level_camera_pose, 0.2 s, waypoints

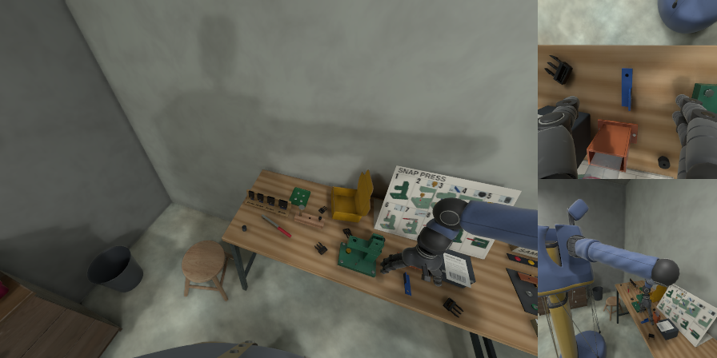R 547 830 307, 16 99 -4, -91 16 38, 152, tips 0 -93 177, 15 90 178, -15 90 178. Base. Camera 882, 0 70 71, 100 1 0
R637707327516599496409516538152t500500500i500500500m500500500 B500500500

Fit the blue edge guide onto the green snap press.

R637708326515599496409515538140t500513500i500488500m500488500
